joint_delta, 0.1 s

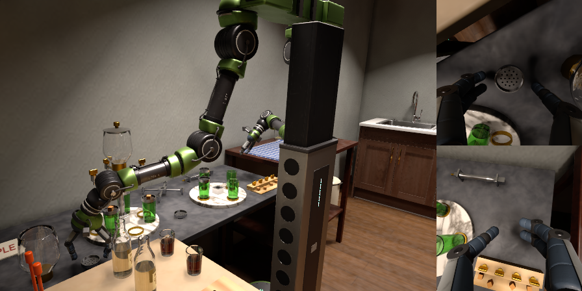R joints 28 -17 117 50 -106 48, 409 -249 173, 48 13 -87, 26 -96 0, 34, tips 0 -26 146, 12 25 147, -12 25 146. L joints 76 13 68 14 -43 157, 229 725 43, 0 0 -100, 50 87 0, 76, tips 0 47 146, 12 -47 147, -12 -46 147. Torso joints 770. Base. Camera -645 1049 608, 68 -70 -23, -71 -70 2

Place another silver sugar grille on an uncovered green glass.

R500500500500500500501t500499499i500500500m500501500 L498508461508531490493t500496500i500505500m500505500 B500500500
